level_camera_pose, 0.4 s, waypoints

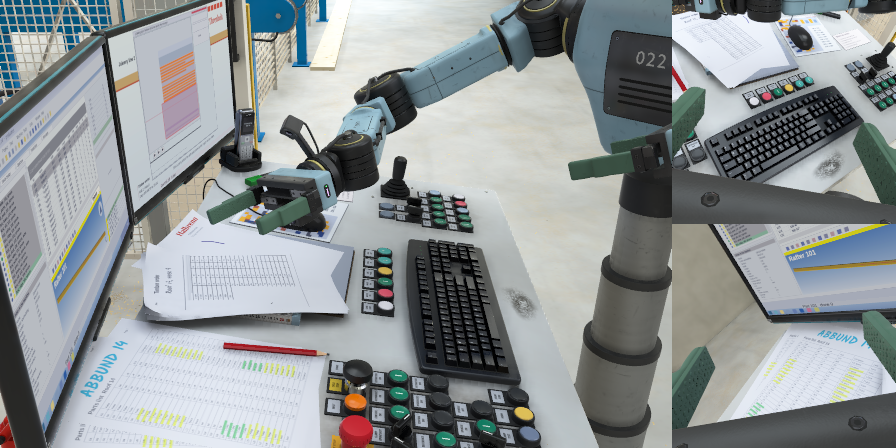R -128 374 797, -72 12 -68, -65 23 73, 110. L 312 278 751, -69 40 60, 68 6 73, 110. Camera 578, 0 43 90, 100 1 0
R468594449428512432435523573110 L578569438431540560568506573110

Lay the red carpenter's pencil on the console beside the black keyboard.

R476614441423551462467519593110 L578569438431540561568506573110
